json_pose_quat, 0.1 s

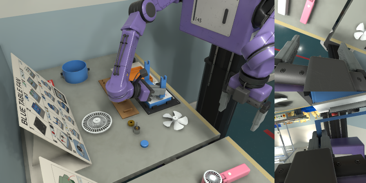R 392 0 95, -92 20 -34, -22 -98 0, 9. L 410 334 207, 0 0 -100, 0 -100 0, 94. Base. Camera 945 518 668, -50 -61 -61, -77 63 0
{"right": {"position": [0.392, 0.000, 0.095], "rotation": [0.062, -0.813, 0.089, 0.573], "gripper": 0.009}, "left": {"position": [0.410, 0.334, 0.207], "rotation": [0.001, -1.000, -0.002, 0.001], "gripper": 0.094}, "base": [0.000, 0.000, 0.000]}

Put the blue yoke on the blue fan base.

{"right": {"position": [0.392, 0.000, 0.087], "gripper": 0.000}}
